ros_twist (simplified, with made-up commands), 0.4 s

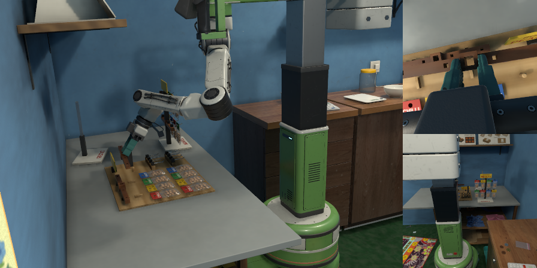R 742 12 945, 59 0 -81, -2 -100 -1, 25. Base. Camera 899 1550 1459, -29 -91 -29, -95 31 -6

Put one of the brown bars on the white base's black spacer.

twist: {linear: {x: 0.047, y: -0.183, z: 0.145}, angular: {x: -0.01, y: 0.00, z: -0.08}}
gripper: {position: 0.016}
cmd_vel: {linear: {x: 0.000, y: 0.000}, angular: {z: 0.000}}
